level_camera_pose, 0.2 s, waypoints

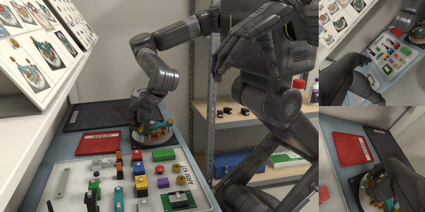R -81 391 756, 0 100 0, -73 0 68, 18, tips 13 29 124, 25 61 125, 6 62 125, -10 43 56, -22 42 51. L 172 133 488, 1 100 0, 100 -1 -3, 96, tips 15 12 123, 21 -106 124, 4 -106 125, -13 -107 122, -28 -104 102. Base. Camera 1185, -2 38 93, 100 4 0
R480598439500600500427500568018t500500500i500500500m500500500r500500500l500500500 L543533372501600500600499497096t500500500i500500500m500500500r500500500l500500500 B500500500

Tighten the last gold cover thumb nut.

R480598439500600500429500570003t509519494i497489496m499488495
